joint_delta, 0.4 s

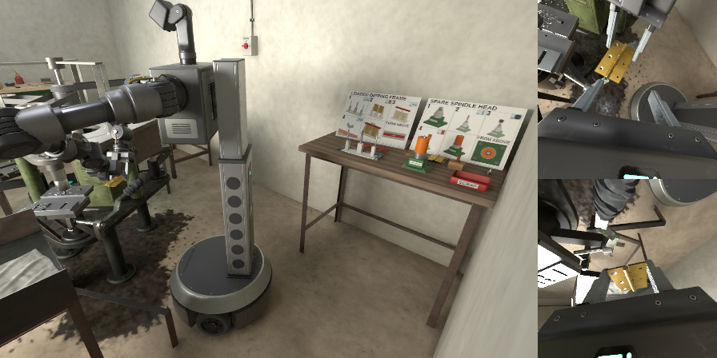R joints 86 13 -119 105 -34 -11 86, 437 23 768, 1 47 -88, -100 3 0, 62. L joints 86 50 -123 132 -17 -20 -107, 386 134 825, 17 -65 -74, -97 -25 0, 78. Torso joints 689. Base. Camera -327 1132 1330, 5 -90 -44, -100 -6 0

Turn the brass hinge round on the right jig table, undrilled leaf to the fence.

R522488497502490576397495 B500500500
